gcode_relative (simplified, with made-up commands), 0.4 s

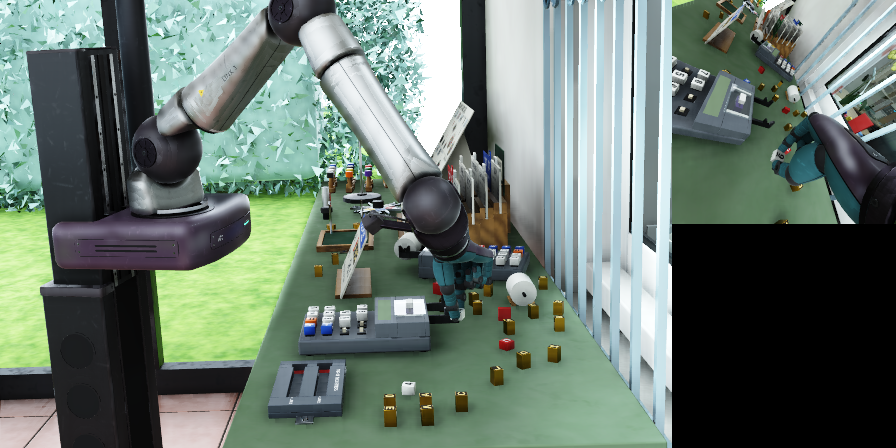R 545 -57 89, 4 15 -99, 18 97 16, 6, tips 15 31 125, 16 59 126, 7 45 63, -10 42 56, -22 41 51. Base. Camera 708 -1361 501, -25 95 -21, 97 25 -5

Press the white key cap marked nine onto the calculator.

G91 G1 X-98.0 Y41.3 Z7.5 A0.3 B0.1 C13.0 S0.0
M100 (ring) 0.4 1.7 -0.7
M100 (little) -0.5 1.2 -0.6
